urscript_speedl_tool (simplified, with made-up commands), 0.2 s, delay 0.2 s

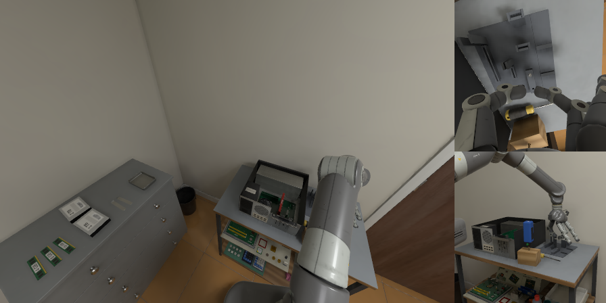R 622 811 513, 1 100 2, 68 1 -74, 13, tips 0 -19 158, 30 125 157, 0 17 160, -30 123 159. Base. Camera 1701, 0 61 80, 100 0 0

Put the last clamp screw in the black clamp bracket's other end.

speedl(in_tool([0.003, 0.002, 0.026, -0.03, -0.01, -0.01]), a=5)
rq_move(233)
set_thumb([0.000, 0.000, 0.000])
set_index([0.000, 0.000, 0.000])
set_middle([0.000, 0.000, 0.000])
set_ring([0.000, 0.000, 0.000])
set_base([0.000, 0.000, 0.00])
